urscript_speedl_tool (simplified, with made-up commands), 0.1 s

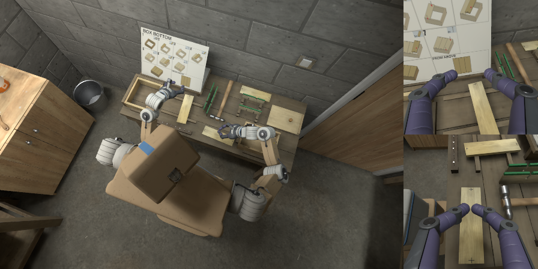R 96 1255 440, -64 71 31, 44 0 90, 1, tips 0 -10 146, 0 8 147. L -143 1116 659, 38 57 73, 88 0 -47, 39, tips 0 28 146, 0 -28 147. Base. Camera 1385, -1 95 31, 100 1 0

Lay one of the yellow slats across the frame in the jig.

right: speedl(in_tool([-0.036, 0.003, 0.030, 0.00, 0.00, 0.00]), a=5)
right: rq_move(202)
right: set_thumb([0.000, -0.135, 0.000])
right: set_index([0.000, 0.136, 0.000])
left: speedl(in_tool([0.000, 0.000, 0.000, 0.00, 0.00, 0.00]), a=5)
left: rq_move(175)
left: set_thumb([0.000, 0.000, 0.000])
left: set_index([0.000, 0.000, 0.000])
set_base([0.000, 0.000, 0.00])
